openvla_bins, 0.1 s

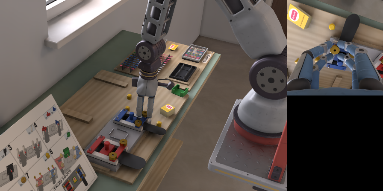R 5 57 1389, -7 82 56, -12 55 -83, 10, tips 18 -13 146, 18 13 147, -18 13 146, -18 -12 147. Camera 899, 6 -83 -56

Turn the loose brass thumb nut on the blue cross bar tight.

128 129 129 131 91 102 3 128 128 128 128 127 128 128 128 128 128 129 128
